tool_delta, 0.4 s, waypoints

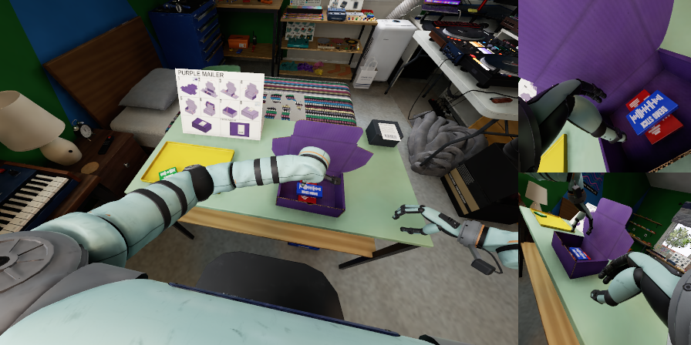R 413 507 171, -46 88 11, -33 -29 90, 23, tips 13 21 104, 18 58 105, 4 57 105. L 153 513 351, 0 100 0, -17 0 -98, 69, tips 13 2 105, 18 -80 105, 3 -81 105. Base. Head 10 52. Camera 640, -1 82 57, 100 1 0

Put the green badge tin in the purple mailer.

R500500500500500500501t500499500i501500500m500500500 L351500495499499480501t500500500i500499501m500501500 B500500500
